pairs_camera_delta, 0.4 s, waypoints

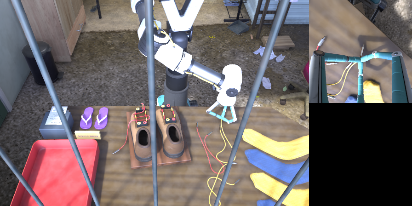R 327 90 1341, 2 69 72, 99 -9 6, 0, tips 0 -4 166, 5 3 167, -4 3 168. Base. Camera 1835, -2 -69 -72

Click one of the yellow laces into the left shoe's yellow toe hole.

position x=-1 y=-34 z=-35 rotation rx=+0.3 ry=+0.2 rz=+0.5 grip=+26 thumb thumb_x=+0 thumb_y=+19 thumb_z=-14 index index_x=-24 index_y=-14 index_z=-18 middle middle_x=+23 middle_y=-15 middle_z=-19 | base forward=+0 left=+0 turn_left=+0.0
